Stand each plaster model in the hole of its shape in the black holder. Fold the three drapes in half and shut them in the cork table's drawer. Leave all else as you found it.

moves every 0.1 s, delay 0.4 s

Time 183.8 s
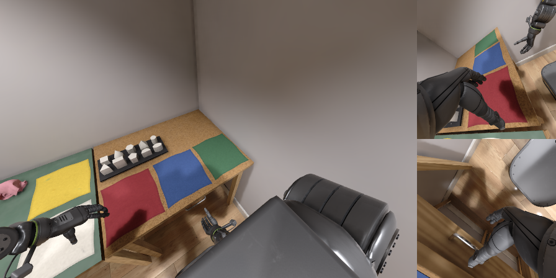C546 R499695299446514583507599488081t513491604i518587605m503588606r488575604l477566593e573620245 L404632273500600500440500420081t513510603i518411604m503410605r489410602l476412586e393592182

hold
Rt500503501i500493501m500496500r500496500l500497501
Rt500509501i500487501m500491500r500490500l500493504
Rt500511501i500486501m500488500r500489500l500492504
Rt500512500i500488500m500488500r500489500
Rt499511500i500488500m500488500r500489500l501493503
Rt499511500i500489500m500488500r500489500l501490502
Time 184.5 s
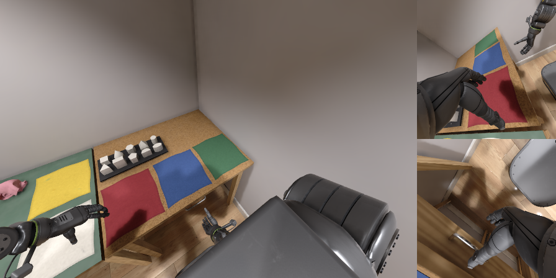C546 R499695299446514583507599488081t513490604i518587605m503588605r490589602l476587586e573620245 L404632273500600500440500420081t513510603i518411604m503410605r489410602l476412586e393592182

Rt500512500i500495500m500488500r500489500l500489501
Ri500496500m500495500r500495500l500489500
Rt500503500m500496500r500495500l500497500
Rt500499500m500499500l500497500
Rt500507499i500495499m500496499
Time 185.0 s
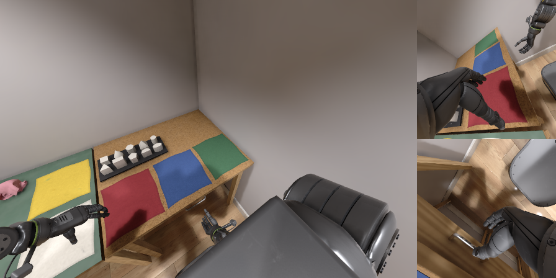C546 R499695299446514583507599488047t512508605i518565606m503569606r490571602l477574592e573620245 L404632273500600500440500420081t513510603i518411604m503410605r489410602l476412586e393592182

Rt500502500i499500500m500499500
R501500500i500501500
R499500502
R498501505
R496501508
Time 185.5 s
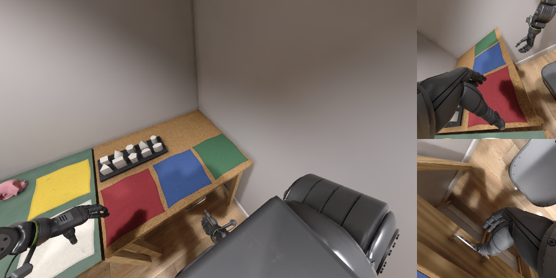C546 R499695299446514583507599488032t513516605i518560605m504562605r490563602l477564592e573620245 L404632273500600500440500420081t513510603i518411604m503410605r489410602l476412586e393592182

R494501511
R493501512
R493501513
R494501513
R494501512
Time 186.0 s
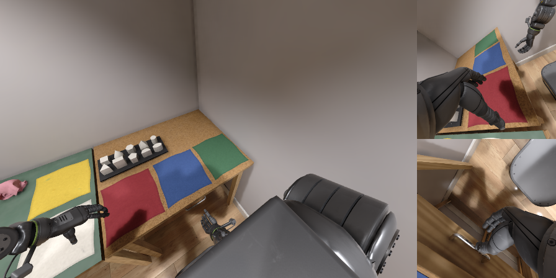C546 R498695300446514583507599488031t512517605i518561605m504561605r490562602l477564592e572621246 L404632273500600500440500420081t513510603i518411604m503410605r489410602l476412586e393592182

R494501512
R493500512
R493500512
R493500512
R493500512
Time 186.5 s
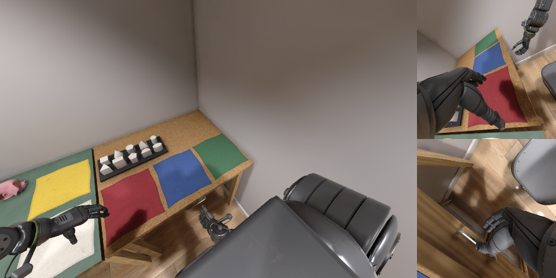C546 R495696306446514583507599488032t512517605i518561605m504561605r490562602l477564592e570623250 L404632273500600500440500420081t513510603i518411604m503410605r489410602l476412586e393592182

R493500512
R495500510
R496500507
hold
hold
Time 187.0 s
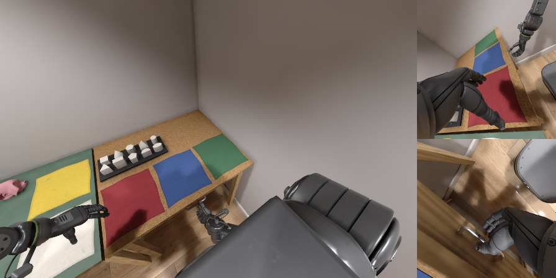C546 R491696311446514583507599488032t512517605i518561605m504561605r490562602l477564592e567624254 L404632273500600500440500420081t513510603i518411604m503410605r489410602l476412586e393592182

hold
Rt500502500i500499500m500498500r500498500
Rt500506500i500495500m500495500r500494500l500496500
Rm500495500
Rt500505500i500495500m500495500r500494500l500495500
R501499500t500505500i500495500m500495500r500494500l500495500
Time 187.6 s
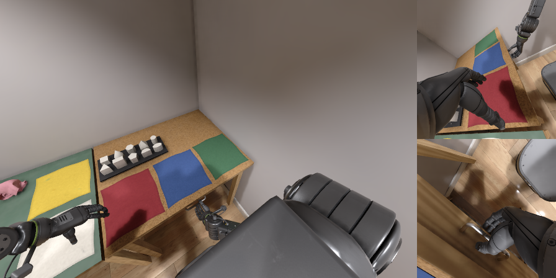C546 R490696314446514583507599488031t512517605i518561605m504561605r490562602l477564592e565625256 L404632272500600500440500420081t513510603i518411604m503410605r489410602l476412586e393592182

Rt500504500i500495500m500494500r499494500l500495500
Rt500505500i500495500m500494500r500494500l500494500
Rt500505500i500495500m500494500r500494500l500494500
Rt500505500i500495500m500494500r500494500l500494500
Rt500506500i500494500m500499500r500499499l500494500
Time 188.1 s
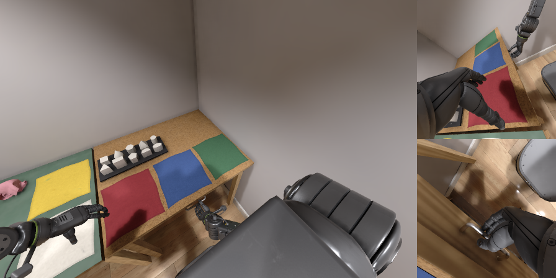C546 R490696314446514583507599488016t513525605i518554605m504553606r490553603l477557592e565625256 L404632272500600500440500420081t513510603i518411604m503410605r489410602l476412586e393592182

Rt500504498i500498499m500497498r500497499l501493500
R500499500500500500500t502518492i499491496m500494496r501495498
Rt504530484i498484492m500489495r501494498
Rt505535479i498481490m501488494r501493497
R501499499500500500500t505534480r501493497l500498499
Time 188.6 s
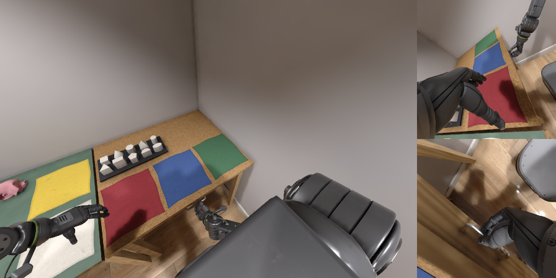C546 R490696314446514583508599488006t513530606i518548606m503549606r489549603l476547592e565625256 L404632272500600500440500420081t513510603i518411604m503410605r489410602l476412586e393592182

Rl500497499
Ri498484492l501495498
Rm500492496
Rt504531481
hold
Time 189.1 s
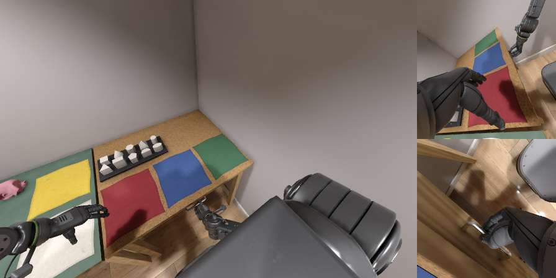C546 R489696314445514583508599489000t513534603i518546604m504545605r490548603l477546593e565625256 L404632272500600500440500420081t513510603i518411604m503410605r489410602l476412586e393592182

hold
R503499497
R504499495
R506499492t504531482m499493496l502494498
R507499490
R508499489
R509499488
R511499484
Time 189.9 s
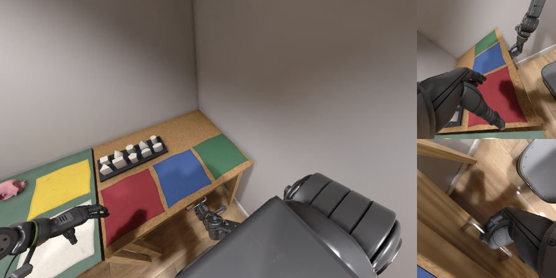C546 R490696314445514582509599489000t513534603i518545604m505544605r490547602l477546592e566625256 L404632272500600500440500420081t513510603i518411604m503410605r489410602l476412586e393592182

R514499479
R517500475r500494497l503494498
R518500473
R518499473
R518499473e511492477
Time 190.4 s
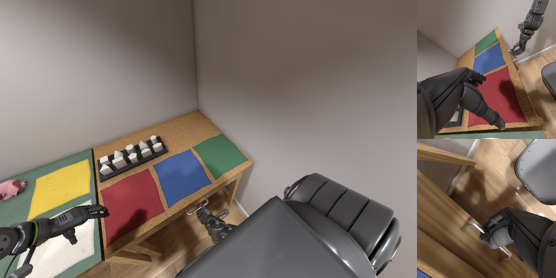C546 R493696309445514582509599489000t513534603i518545604m503544605r490547602l477546592e568624253 L404632272500600500440500420081t513510603i518411604m503410605r489410602l476412586e393592182

R517499474
R517499473
R518499473
R518499473
R518499473
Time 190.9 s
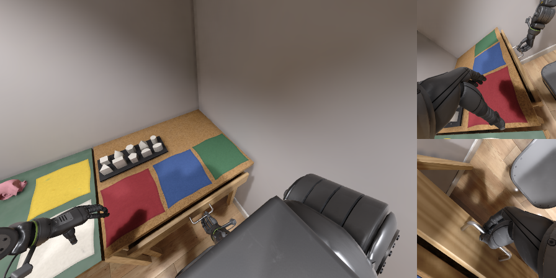C546 R499696299445514582509599489000t513534603i518545604m503544605r489547602l477546592e573621246 L404632272500600500440500420081t513510603i518411604m503410605r489410602l476412586e393592182

R517499473
R517499473
R517499473
R517499473
R518499473
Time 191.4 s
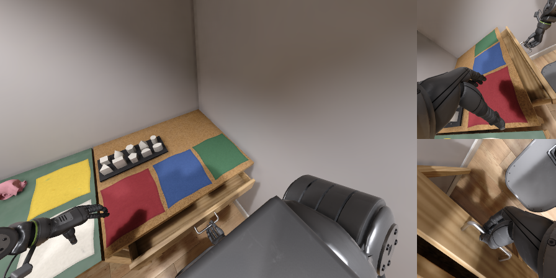C546 R506696288445514582509599489000t513534603i518545604m503544605r489547602l477546592e577617238 L404632272500600500440500420081t513510603i518411604m503410605r489410602l476412586e393592182

R518499473
R518499473
R518499473t504530483i499485493m500494497l503494497
R517499473
R515499477
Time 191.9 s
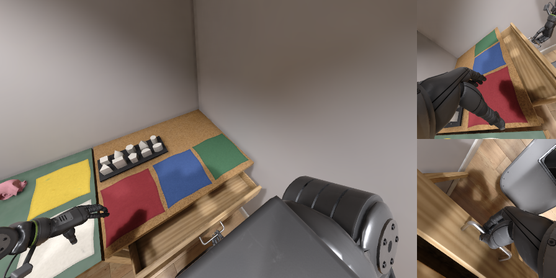C546 R513696278445514582509599489000t513534603i518545604m503544605r489547602l477546592e581613233 L404632272500600500440500420081t513510603i518411604m503410605r489410602l476412586e393592182

R511499481
R507499488t504529483i502484493l503495498
hold
hold
Rt503529483i499485492l501495498
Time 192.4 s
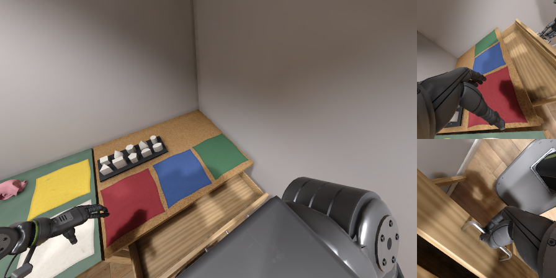C546 R519696268445514582509599489000t513535603i514545604m503544605r489547602l477546592e585609231 L404632273500600500440500420081t513510603i518411604m503410605r489410602l476412586e392592182

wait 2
R503500496
R504500494
R506500492
R507499490
R506499491
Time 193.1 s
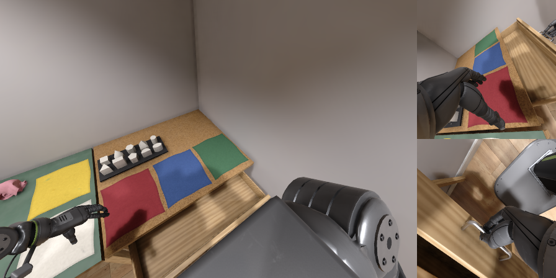C546 R520696266445514582509599489000t513535603i517545604m503543605r489547602l477546591e585609230 L404632273500600500440500420081t513510603i518411604m503410605r489410602l476412586e392592182

R505499493
hold
hold
Rt502528484i499486494m501496498l500495499
hold
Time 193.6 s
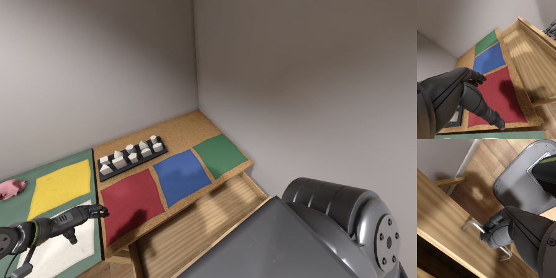C546 R522696264445514582509599489000t513535603i517544604m503543604r489546602l477546591e586608230 L404632273500600500440500420081t513510603i518411604m503410605r489410602l476412586e392592182

hold
Ri496488494l500494498
hold
hold
hold
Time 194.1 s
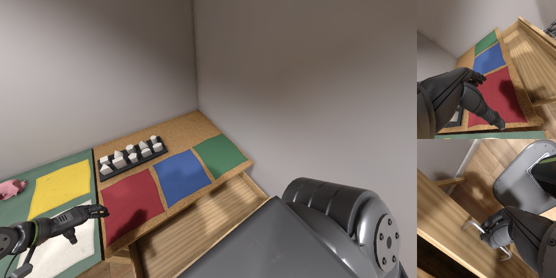C546 R522696263445514582509599489000t513535603i521544605m503543604r489546602l477546591e586608230 L404632273500600500440500420081t513510603i518411604m503410605r489410602l476412586e392592182

Ri495487493l501494498
R502499498499501501500
R503499496499499501500
R505499493499497502500
R506499490499495502500
R508500489498495502500
R508500488498495501500t504528484i499485493m501495498r501494497l503493498
R508499488499496501500
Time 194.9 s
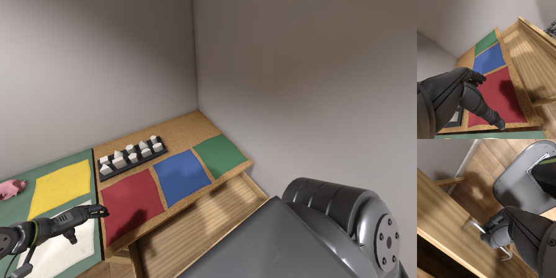C546 R523696263444514582509599489000t512535603i517544604m503543604r489546602l476546591e587608230 L404632273500600500440500420081t513510603i518411604m503410605r489410602l476412586e392592182

R509499487499496501500i499487494
R509499488499497501500m500493496
R509500488499497501500t504527485
R508500488499498501500
R508499488499498501500i498487494m500493496l503493497
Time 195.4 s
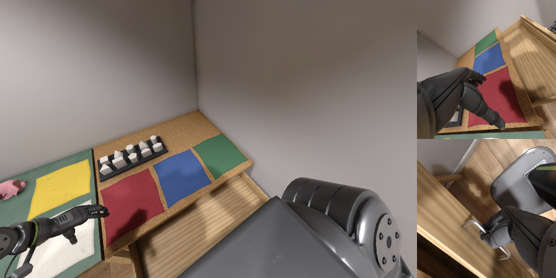C546 R525696259438514577509599489000t512536603i518543604m504542604r489546602l477547592e590606232 L404632273500600500440500420081t513510603i518411604m503410605r489410602l476412586e392592182

R508499488
R508499487t504528485
R509499487i496487494m502493496
R509499487
R508499488t504528484i496486493
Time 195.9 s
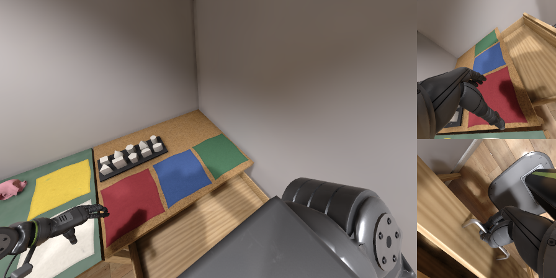C546 R528696254434514574509599489000t512537603i519542604m503541604r489546602l476546592e591605233 L404632273500600500440500420081t513510603i518411604m503410605r489410602l476412586e392592182

R508499488l503493497
R508499487i497485492
R508499487l504493497
R508499488r501495498
R507500490
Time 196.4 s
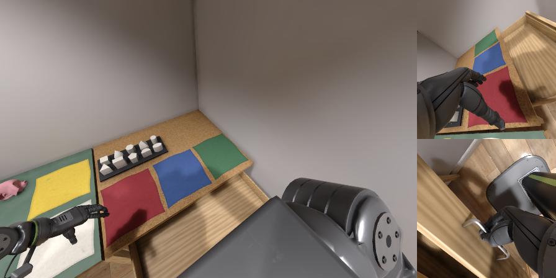C546 R530696250434514574509599489000t513537603i519542604m504540604r489546601l476546591e592604233 L404632273500600500440500420081t513510603i518411604m503410605r489410602l476412586e392592182

R505500492
Rl503494497
hold
hold
hold
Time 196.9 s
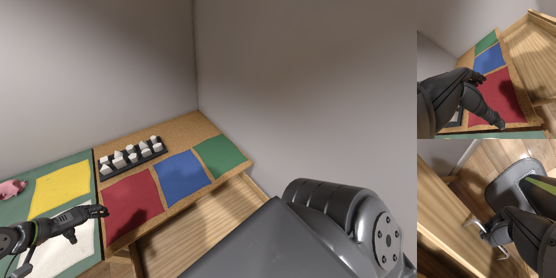C546 R533696246434514574509599489000t512537603i518542604m504540604r490546602l477546591e592604232 L404632273500600500440500420081t513510603i518411604m503410605r489410602l476412586e392592182

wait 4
Rt503524488i499487494m500494497l502496499
Rt501510496i499494498m500498499r500498499l501498499
Rt500500499i501500500m500501500r500501500l500501500
Rt500499500i502500500r500501500
Rt500499500i501501500m500502500r500502500l500502500
Rt500499500i500502500m500502500r500502500l500502500
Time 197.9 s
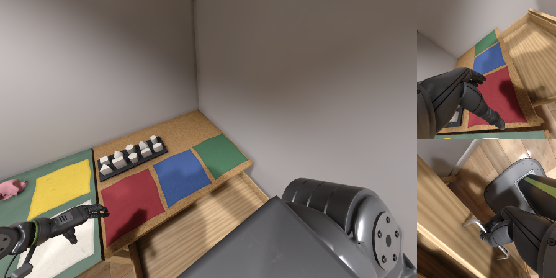C546 R534696245434514574509599489000t512537603i516543605m505540604r490545602l477546591e592604232 L404632273500600500440500420081t513510603i518411604m503410605r489410602l476412586e392592182

Rt499496500i500504499m500505500r500504500l499505500
Rt500489501i500510500m500511501r500509500l499510501
Rt500483500i500516500m499514500r500510500l500513501
Rt500481501i500519501m499520501r500513500l500517501
Rt500483500i500516500r500515500l500515500
Rm499512500l501509500
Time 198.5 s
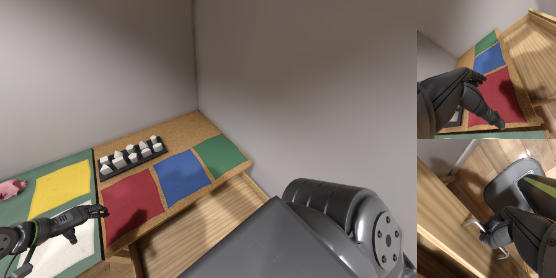C546 R534696245434514574509599489000t513534604i518546605m505544604r490549602l477550591e592604232 L404632273500600500440500420081t513510603i518411604m503410605r489410602l476412586e392592182

Ri500504500
hold
hold
hold
R501500500
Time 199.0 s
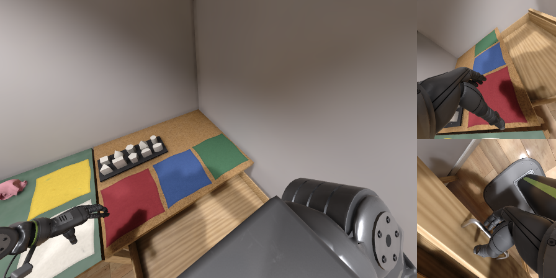C546 R534696245434514574509599489048t513509604i518570605m503568605r489570602l477573592e592604232 L404632273500600500440500420081t513510603i518411604m503410605r489410602l476412586e392592182

R503499498
R507499495500499500500
R512499491
R516499489501498500500
R518494489500498500500
R518486491499498499500
R516475496498499498500
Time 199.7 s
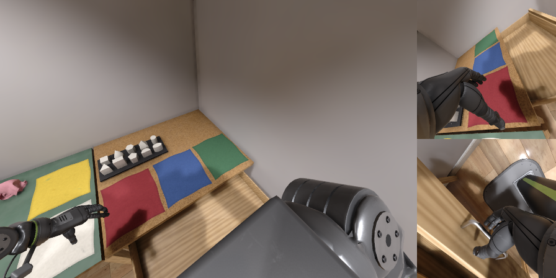C546 R535696244434514574509599489050t513508604i518571605m503570605r489571602l477573592e593603232 L404632273500600500440500420081t513510603i518411604m503410605r489410602l476412586e392592182

R512464502497499497500
R509456506497499497500e532465515
R508452508496499497500e531467526
R507458508497499497500e525475532
R506466506497499498500e518482530
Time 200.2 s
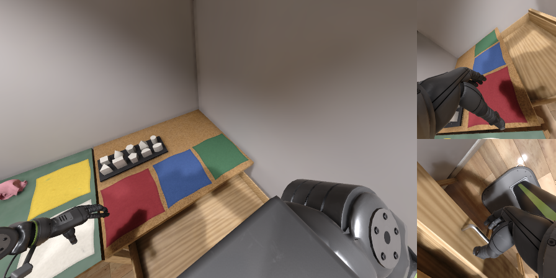C546 R542691240432516572511599488050t513508604i518571605m503570605r489571602l477573592e597599233 L404632273500600500440500420081t513510603i518411604m503410605r489410602l476412586e392592182

R504479504e511490522
R502489502
R501496501501500500500
R500499500
hold
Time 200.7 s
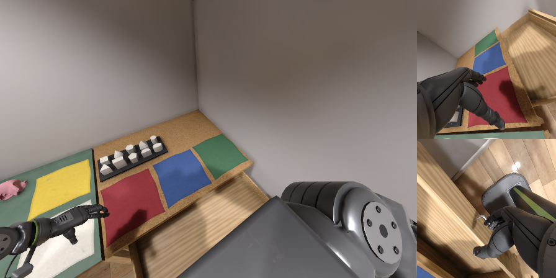C546 R545674243432524569516597482050t513508604i518571605m503570605r489571602l477573592e609586242 L404632273500600500440500420081t513510603i518411604m503410605r489410602l476412586e392592182

hold
hold
hold
R500500501
hold
hold
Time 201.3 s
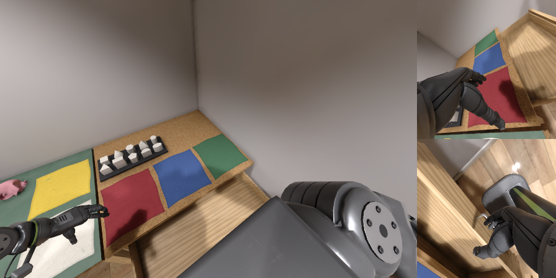C546 R545672243432524570516597483050t513508604i518571605m503570605r489571602l477573592e610585245 L404632273500600500440500420081t513510603i518411604m503410605r489410602l476412586e392592182

hold
R496499505498501503500e500503510 L500501501500499500500t500496501i500504501m500504500r500505500l500503502
R492497510497501508500e500506521 L499502502500497500500t500490501i500510501m500510500r500510500l500507504
R486495518495502514500e499510534 L498504504500495500500t500489501i500513501m500512500r500512500l500509504
R482493524494503519500e499509537 L497505505500493500500t500487500i500512500m500512500r500512500l501510504
R479492528492504521500 L496506506500493500500t500497500i500501500m500501500r500506500l501505502
R478492529492504522500 L496506505500492500500t500484500i500507500m500504500r500506500l500505501
R477492528492503523500 L496506505500492500500t500497500i500504500m500505500r500503500
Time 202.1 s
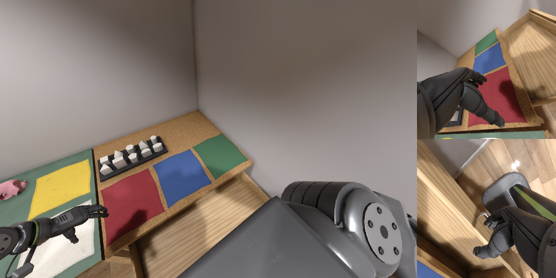C546 R544672245432522570512597481050t513508604i518571605m503570605r489571602l477573592e610586248 L404632273500600500441500419078t513506604i518416605m503415605r490415602l476415588e392593183

R477491528492503523500 L496506505500492500500t500498500i500503500m500505500
R477491528492503523500 L496507505500492500500t500495499i500503500
R477491529492504523500 L496507505500492500500t500501500i500500499m500501500
R478492529492504523500 L496507505500492500500
R478492528492504523500 L496506505501492501500t500504500i500498500
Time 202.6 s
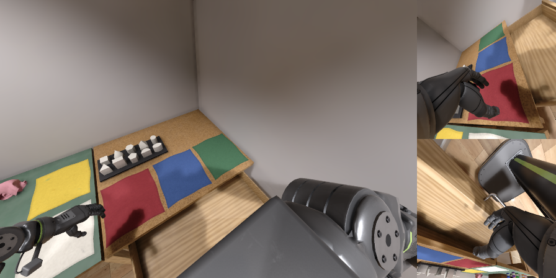C546 R535668256431509572482594471050t513508604i518571605m503570605r489571602l477573592e610589261 L402634275500600500450500413049t513489605i518429606m503426605r490428602l477427592e393594183

R478492528493503523500 L496506504500492501500
R478492529493503523500 L496506504500492500500
R478493530492504522500 L496506505500492500500
R479494529491504522500 L496506505501493500500
R481495526488506518500 L496506505501493500500
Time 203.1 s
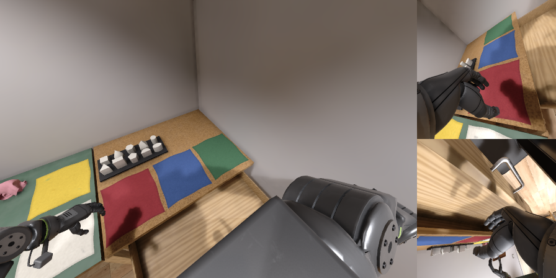C546 R526664267434496575453580463050t513508604i518571605m503570605r489571602l477573592e607592269 L400637277500600500460500409049t513491605i518430605m503429605r490428602l477427591e394596183

R484495522485508515500 L496506505500492500500
R486494520482509511500 L496506505500492500500
R488494519481509510500 L496506505500492501500
R488494519480509510500 L496506504500492501500
R488495519480510510500 L496506504500492500500
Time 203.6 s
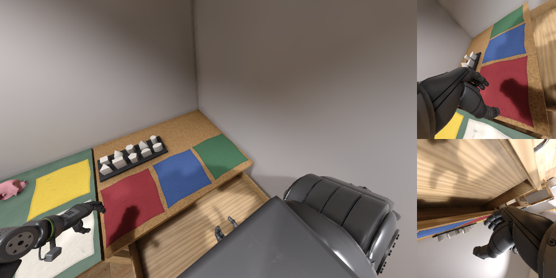C546 R516661281443485581426553458050t513508604i518571605m503570605r489571602l477573592e602597275 L398640279500600500471500404051t513492605i518429605m503429605r490428602l477427591e396598184

R488496519480510510500 L496506505500492500500
R488496520480510509500 L496506505500492500500
R488496520480509509500 L497506505500492500500
R489495520480509510500 L496506504500492500500
R489495520480509510500 L496506504500492501500
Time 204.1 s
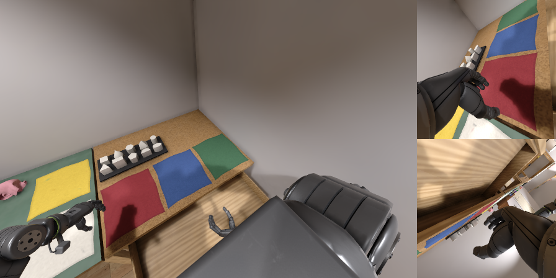C546 R511659290456501590414528458050t513508604i518571605m503570605r489571602l477573592e601598277 L396643282500600500483500401051t513492605i518429605m503429605r490428602l477427591e398601186

R489495521481510510500 L496506505501492501500
R489496521480510510500 L497506505501492500500
R489496521480510510500 L497506505500492500500
R489496521480509510500 L496506504500493500500
R489496521480509510500 L496506504500493501500
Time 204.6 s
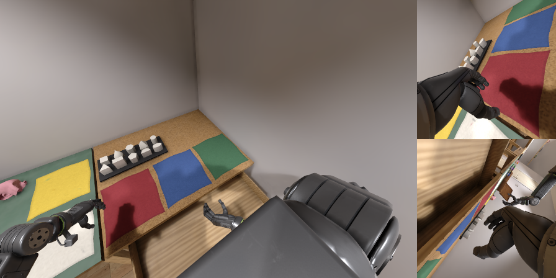C546 R507658298467521592407506465050t513508604i518571605m503570605r489571602l477573592e599599280 L395646284500600499494499400051t513492605i518429605m503429605r490428602l477427591e399603187

R489496520480509510500 L496506504500492500500
R489496520480510510500 L496506505500492500500
R489496519480510509500 L496506505500492500500
R488497519480510509500 L496505505500492501500
R487497517480509510500 L497506505500492501500
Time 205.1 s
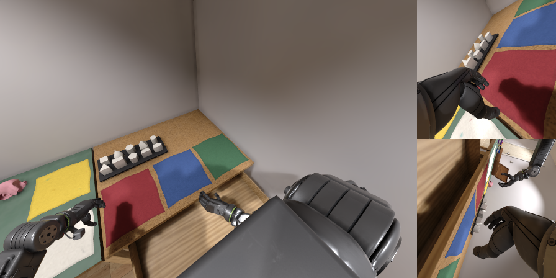C546 R502657309475546585403481482050t513508604i518571605m503570605r489571602l477573592e598599282 L392649286500600500506500400051t513492605i518429605m503429605r490428602l477427591e402606189

R486497516480509510500 L496506504500492501500
R486497515481509510500 L496506504501492500500
R485497515481510509500 L496506504501492500500
R481498515481511508500 L496506505500492500500
R474498516481512507500 L497506505500492500500
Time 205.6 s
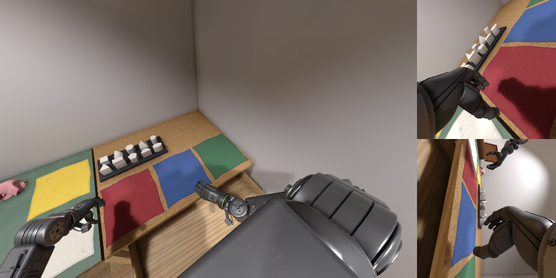C546 R496657317479567572406466505050t513508604i518571605m503570605r489571602l477573592e595601285 L391652289500600499518499402051t513492605i518429605m503429605r490428602l477427591e404609192

R462500516481513503500 L496506505500492500500
R450501514482515500500 L496506505500492500500
R441502508482515498500 L496506504500492500500
R436503502483515498500e428529509 L496506504500493501500
R435504498483515498500 L496506504500493501500
